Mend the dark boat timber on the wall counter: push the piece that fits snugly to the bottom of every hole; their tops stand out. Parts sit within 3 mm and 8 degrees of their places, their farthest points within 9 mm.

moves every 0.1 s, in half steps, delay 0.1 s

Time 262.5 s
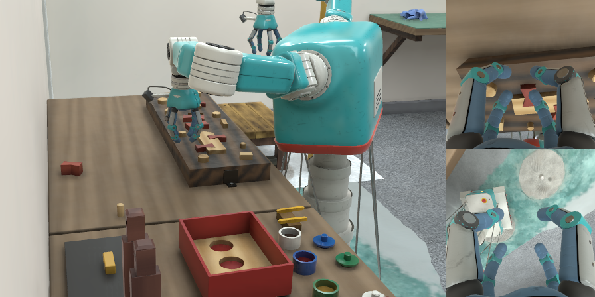C521 R534604768501600500595499531060t500464623i536500623m500537623r463500624e608555791 L470626591501600501417500556037t500525623i525500623m500475623r475500623e505564524

L458498396
L458500396
L458502396
L458502396
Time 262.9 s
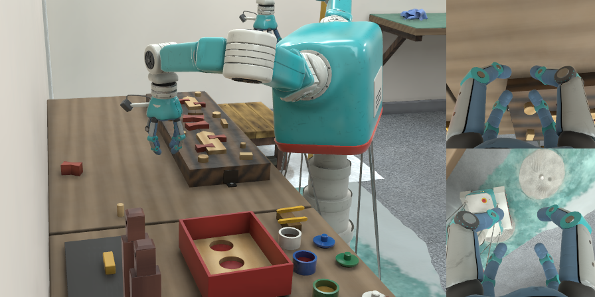C521 R534604768501600500595499531060t500464623i536500623m500537623r463500624e608555791 L462625572501600500417500556037t500525623i525500623m500475623r475500623e519557520

L457500398
L457502398
L457502398
L459504398
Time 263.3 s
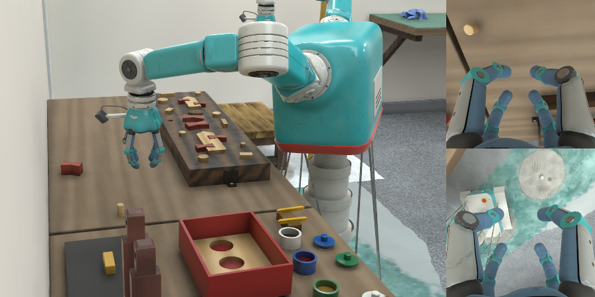C521 R534604768501600500595499531060t500464623i536500623m500537623r463500624e608555791 L452625550501600500417500556037t500525623i525500623m500475623r475500623e523555519

L466510410
L472516429
L484518452500502502500
L494520475
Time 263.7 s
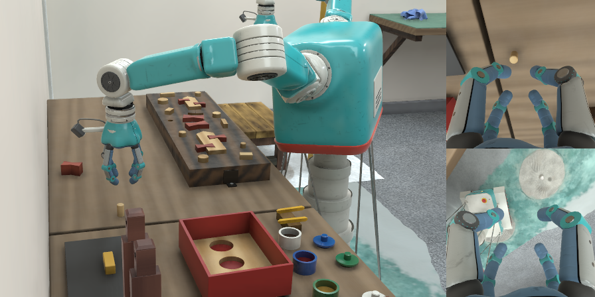C521 R534604768501600500595499531060t500464623i536500623m500537623r463500624e608555791 L445628534501600501418500557037t500525623i525500623m500475623r475500623e521556519

L501514490
hold
L504502496
hold
hold
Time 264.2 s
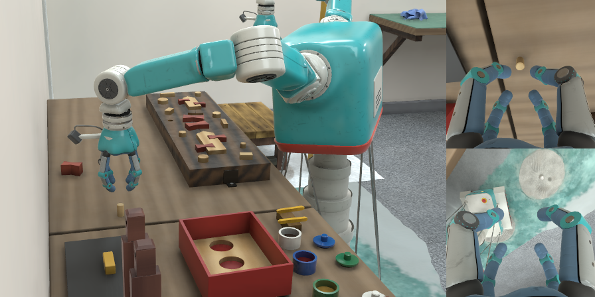C521 R534604768501600500595499531060t500464623i536500623m500537623r463500624e608555791 L445630533500600500418500557037t500525623i525500623m500475623r475500623e520557519

hold
hold
L502502496
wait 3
L504524496t500495500i494500500m500504500r505500500
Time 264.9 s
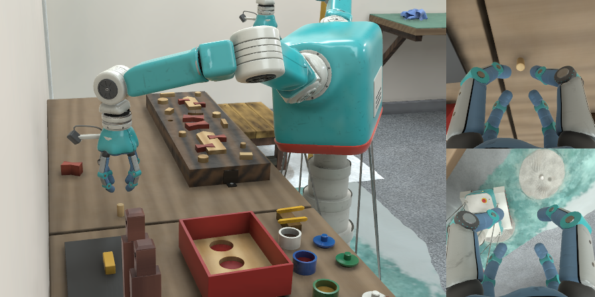C521 R534604768501600500595499531060t500464623i536500623m500537623r463500624e608555791 L445630533500600500418500557037t500525623i525500623m500475623r475500623e520557519

L502546496
L502554498t500495500i494500500m500504500r506500500
L504550498t500495500i494500500m500504500r506500500
L504536496t500495500i494500500m500504500r506500500
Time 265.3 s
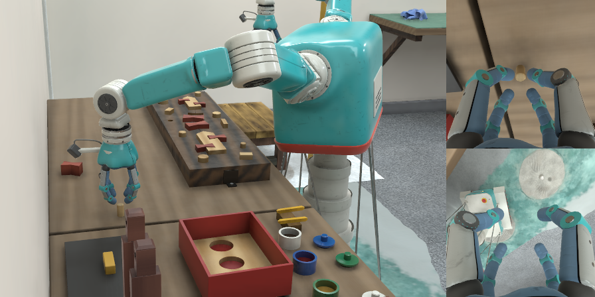C521 R534604768501600500595499531060t500464623i536500623m500537623r463500624e608555791 L444639533500600500418500557027t500519623i518500624m500479623r481500624e517560519

L504524496t500495500i494500499m500504500r506500499
L504512498t500495500i494500499m500504500r506500499
Lt500495500i494500500m500504500r505500500
Lt500495500i495500500m500505500r505500500
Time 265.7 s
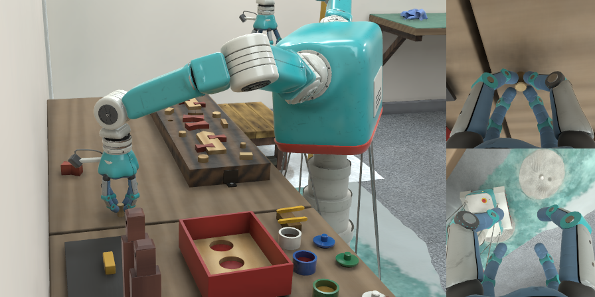C521 R534604768501600500595499531060t500464623i536500623m500537623r463500624e608555791 L444642533500600500418500557016t500513623i513500624m500484623r487500623e517561519

Lt500500499i500500499m500505500r499500500
L504502496t500500499m500505500r499500499
Lm500505500
Lt500486493i480500489m500516490r520500489
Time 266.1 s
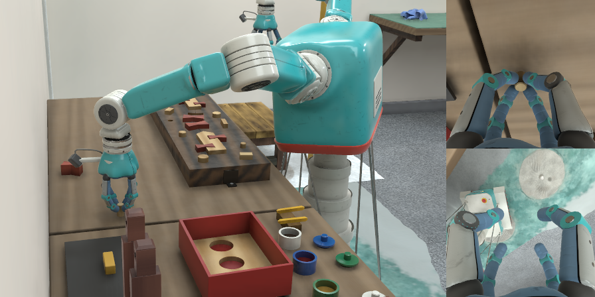C521 R534604768501600500595499531060t500464623i536500623m500537624r463500624e608555791 L444642533500600500418500557012t500513623i513500623m500487624r486500623e517561519

Lt500475483i465500473m500531474r535500473
L504490496t500468474i459500459m500539459r542500459
L504470498m500538461
L505448507m500537462r540500461
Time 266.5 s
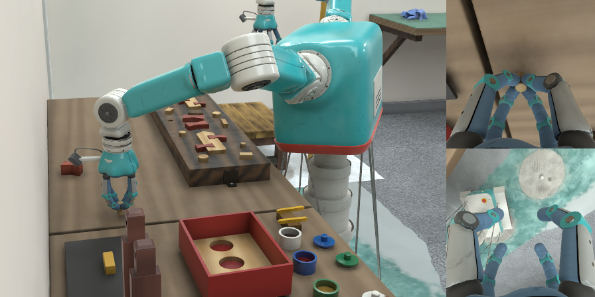C521 R534604768501600500595499531060t500464623i536500623m500537623r463500624e608555791 L444639533500600500418500557008t500511622i510500622m500490622r489500622e518560519

L506432521
L510434543
L513452576
L515474596
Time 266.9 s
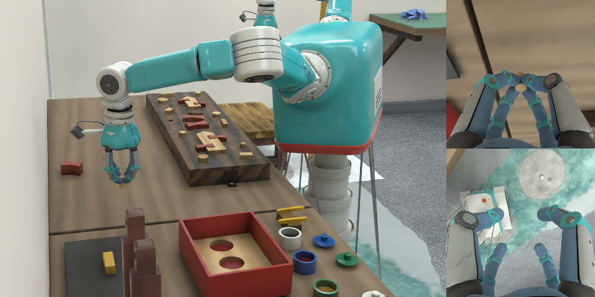C521 R534604768501600500595499531060t500464623i536500623m500537623r463500624e608555791 L446627543500600500418500557008t500511622i510500622m500490622r489500622e519557520

L516490604e426546517
L518498606e415548524
L516498608
L516500608
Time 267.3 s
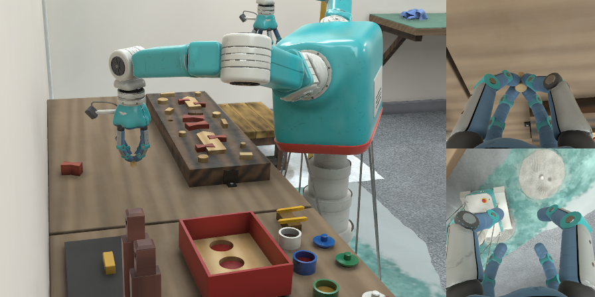C521 R534604768501600500595499531060t500464623i536500623m500537623r463500624e608555791 L448625567500600500418500557007t500511622i510500622m500490622r489500622e512561521

L516500606
L516500606
L516500608
L518502608
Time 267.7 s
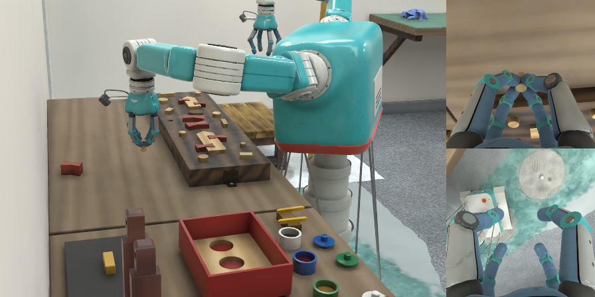C521 R534604768501600500595499531060t500464623i536500623m500537623r463500624e608555791 L451625590500600500418500557007t500511622i510500622m500490622r489500622e498567528

L518500608
L516500608e404538600
L516500608
L516500608
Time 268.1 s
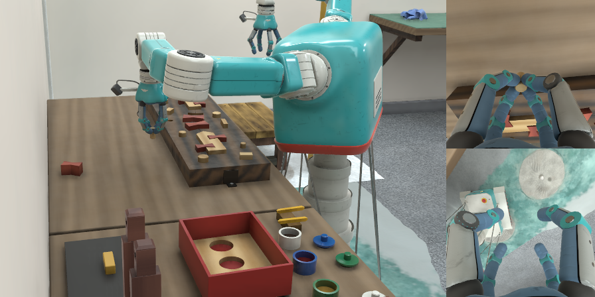C521 R534604768501600500595499531060t500464623i536500623m500537623r463500624e608555791 L454625617500600500418500557007t500511622i510500622m500490622r489500622e483572543

L518500608500500500500i460501459r540501462
L518500610
L518500610
L518500608
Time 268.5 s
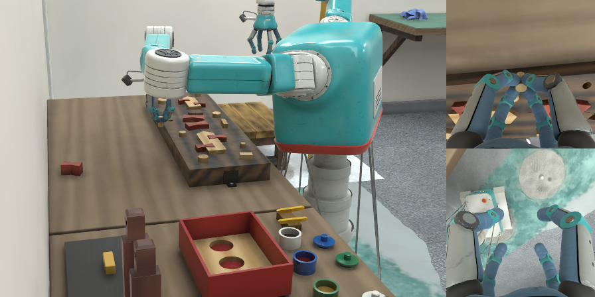C521 R534604768501600500595499531060t500464623i536500623m500537623r463500624e608555791 L456625638500600500418500557007t500511622i510500622m500490622r489500622e471576564

L518500608
L517500600i460501459r540501462
L514500582i460501459r540501462
L513500557i460501459r540501462
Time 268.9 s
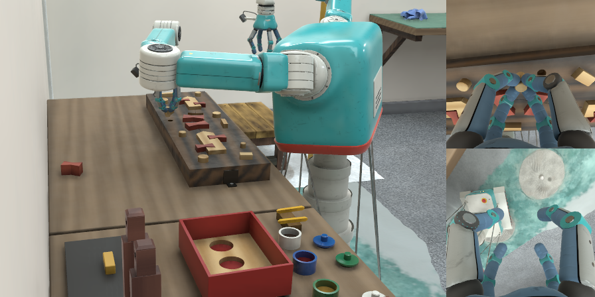C521 R534604768501600500595499531060t500464623i536500623m500537624r463500624e608555791 L459625659500600500418500557007t500511622i510500622m500490622r489500622e467577585

L509500537i460501459r540501462
L506500521i460501459r540501462
L505500507i460501459r540501462
Li460501459r540502462
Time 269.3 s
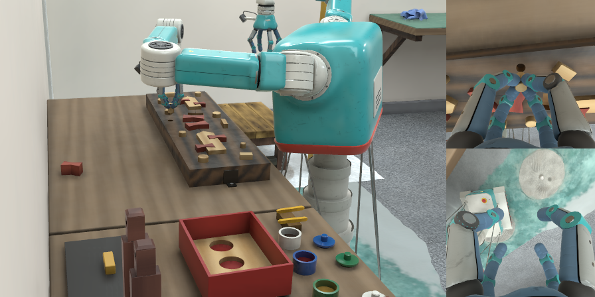C521 R534604768501600500595499531060t500464623i536500623m500537624r463500624e608555791 L460625664500600500418500557007t500511622i510500622m500490622r489500622e467577590

Li460501459r540502462
Li460501459r540502462
L504510498i460501459r540502462
L504526498502500500500i460501458r540502462
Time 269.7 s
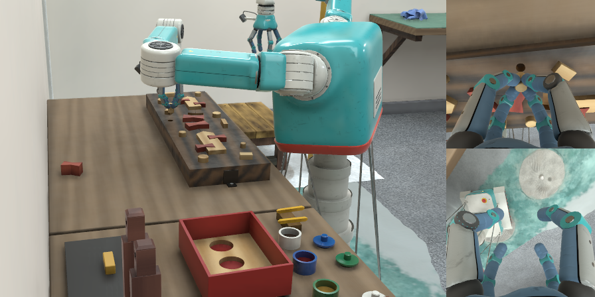C521 R534604768501600500595499531060t500464623i536500623m500537623r463500624e608555791 L460626664500600500418500557007t500511622i510500622m500490622r489500622e467577590

L504532498504500500500i460501458r540502462
L504526498i460502458r540502462
L504518498i460502458r540502462
L504514498i460502458r540502462
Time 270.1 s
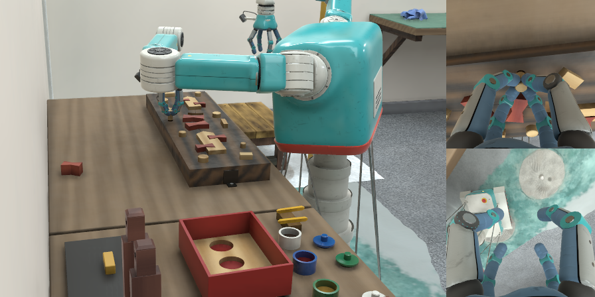C521 R534604768501600500595499531060t500464623i536500623m500537623r463500624e608555791 L460631664500600502418499557007t500511622i510500622m500490622r489500622e467580588

L504512500i460502458r539502462
L504516498i460502458r539502462
L504516498i460502458r539502462
L504512498i460502458r539502463
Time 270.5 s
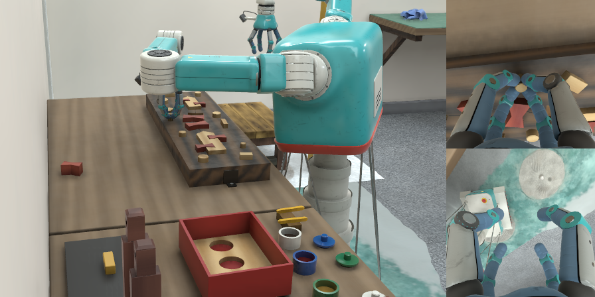C521 R534604768501600500595499531060t500464623i536500623m500537623r463500624e608555791 L460633664500600502418499557007t500511622i510500622m500490622r489500622e467582588

Li460502458r539502463
Li460502458r539502463
Li460502458m499537462r539502463
L504512498i460502458m499537462r539502463
L504522498498500498500i460502458m499537462r539502463
L504526498i460502458m499537462r539502463
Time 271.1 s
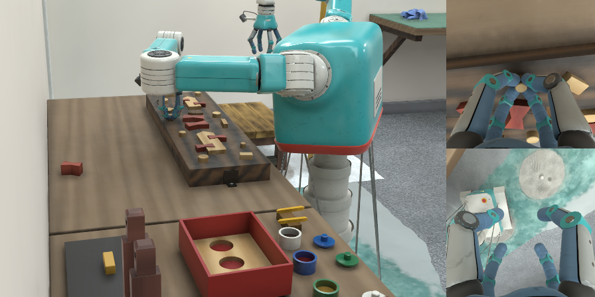C521 R534604768501600500595499531060t500464623i536500623m500537623r463500624e608555791 L460634664500600502418499557007t500511622i510500622m500490622r489500622e467582588

L504522498i460502458m499537462r539502463
L504522498i460500460r540500460
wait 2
L504512498t500483489i475500483m500523484r525500483
L504502498t500500501i499500500m500501500r501500500
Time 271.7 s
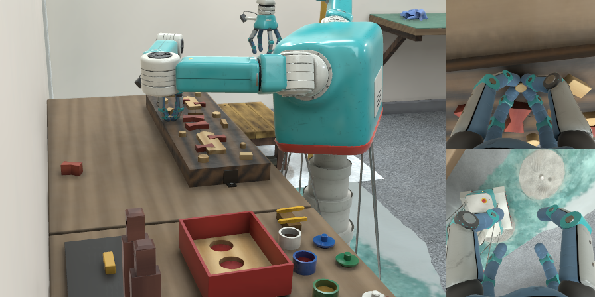C521 R534604768501600500595499531060t500464623i536500623m500537623r463500624e608555791 L460635664500600502418499557007t500510622i510500622m500490622r489500622e467583589

Lt500501500i501500500m500499500r499500500
L504502498500500498500t500502500i502500500m500498500r498500500
Lt500503499i503500499m500497499r497500499
Lt500506500i506500500m500494500r494500500
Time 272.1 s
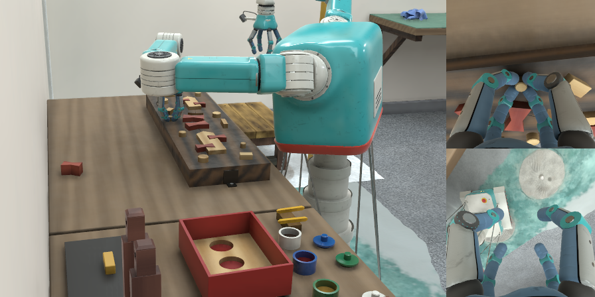C521 R534604768501600500595499531060t500464623i536500623m500537623r463500624e608555791 L460635664501600502418500557013t500513623i513500622m500487623r486500623e467582589

Lt500508500i508500500m500494500r493500500
Lt500508501i509500501m500495501r495500501
L504490500t500513501i513500501m500491501r492500501
L504470500498500502500t500519501i520500501m500484501r485500501
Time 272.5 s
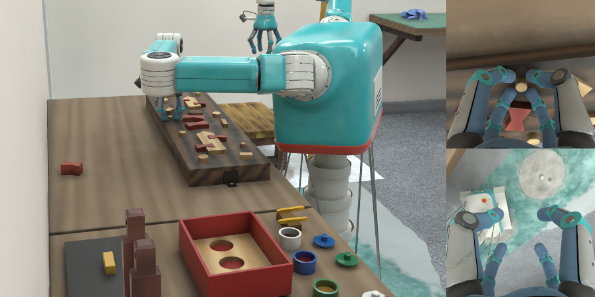C521 R534604768501600500595499531060t500464623i536500623m500537623r463500624e608555791 L460635664501600502418500557026t500521622i520500622m500481622r481500623e467582589

L495456486496492504500t500512500i513500500m500487500r488500500
L478458458498478502500t500503500i505500500m500492500
L458472430500466500500i499500500
L448486411500458500500r499500500
